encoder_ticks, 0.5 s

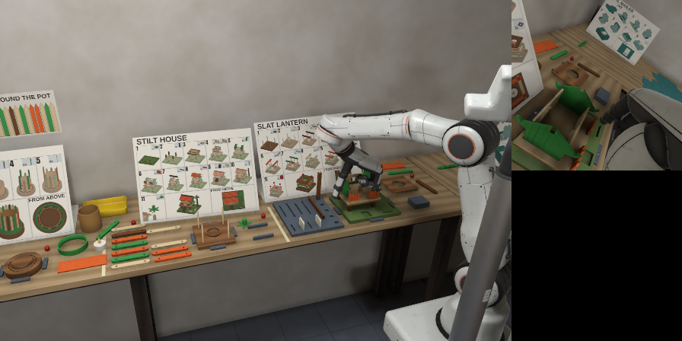R joints -26 12 97 -68 106 90, 557 89 108, 5 0 -100, 0 -100 0, 99, tips 21 -16 175, 22 148 176, 9 61 105, -14 57 94, -30 56 84. Torso joints 312. Base. Camera -592 793 871, 85 -25 -46, -29 -96 -1
1755,2182,3149,1275,3257,3067,99,21,-16,175,22,148,176,9,61,105,-14,57,94,-30,56,84,312,0,0,2048

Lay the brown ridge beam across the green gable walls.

1744,2126,3119,1250,3239,2897,65,21,10,177,22,126,178,9,62,106,-14,58,94,-30,56,84,312,0,0,2048
